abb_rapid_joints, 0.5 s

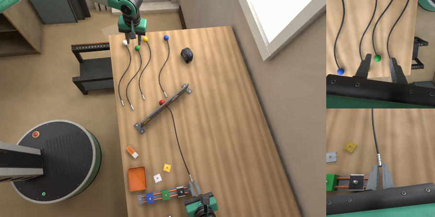R joints 57 34 -28 41 85 -91 79, 761 -399 858, 15 68 -72, 98 -1 19, 8. L joints 89 39 -88 76 88 -90 104, 706 277 955, 0 0 -100, -91 41 0, 40. Torso joints 610. Camera 588 -281 1655, 19 28 -94, 94 -32 10
T_ROB_R: MoveAbsJ [57.3,34.1,-27.8,41.4,85.2,-90.6,78.6], vmax, fine, tool0;
T_ROB_R: g_MoveTo 7.7;
T_ROB_L: MoveAbsJ [88.8,38.8,-88.5,76.4,88.4,-90.4,103.6], vmax, fine, tool0;
T_ROB_L: g_MoveTo 40.1;
Set_torso [609.9];

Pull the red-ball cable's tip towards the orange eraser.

T_ROB_R: MoveAbsJ [48.4,32.4,-13.2,54.7,75.2,-94.9,87.9], vmax, fine, tool0;
T_ROB_R: g_MoveTo 0.0;
T_ROB_L: MoveAbsJ [88.9,38.9,-88.4,76.6,88.5,-90.5,103.7], vmax, fine, tool0;
